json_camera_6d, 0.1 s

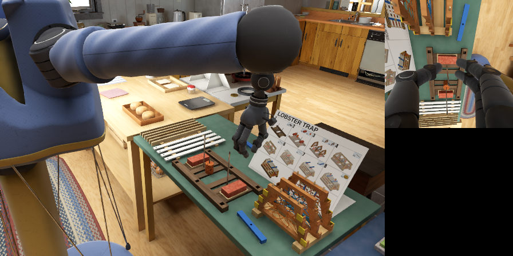R 208 78 1081, -9 90 42, -84 16 -52, 30, tips 0 -27 177, 15 26 178, -15 26 178. Camera 1575, 1 -89 -45
{"arm": {"position": [0.208, 0.078, 1.081], "rotation": [0.535, 0.400, -0.744, -0.841, 0.162, -0.516], "gripper": 0.030, "thumb": [0.000, -0.027, 0.177], "index": [0.015, 0.026, 0.178], "middle": [-0.015, 0.026, 0.178]}}

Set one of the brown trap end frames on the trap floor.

{"arm": {"position": [0.244, 0.106, 1.037], "rotation": [0.551, 0.381, -0.742, -0.830, 0.167, -0.532], "gripper": 0.030, "thumb": [0.000, -0.027, 0.177], "index": [0.015, 0.025, 0.178], "middle": [-0.015, 0.026, 0.179]}}
